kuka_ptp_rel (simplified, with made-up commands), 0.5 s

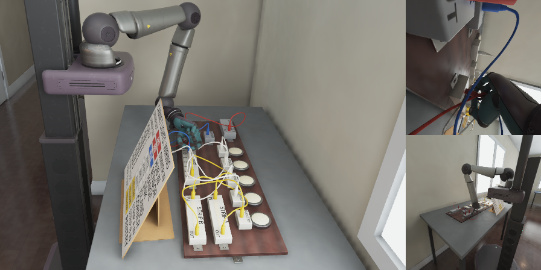R joints -33 85 0 112 84 -70 -52, 359 -55 855, -12 -87 -48, 99 -16 5, 0, tips 14 37 105, 18 57 109, 6 45 61, -10 43 56, -22 42 51. Torso joints 852. Base. Camera 253 -1192 1510, 12 88 -46, 99 -10 6

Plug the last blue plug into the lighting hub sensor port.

PTP_REL {A1 -0.08, A2 0.28, A3 0.07, A4 -0.08, A5 0.03, A6 -0.08, A7 0.22}
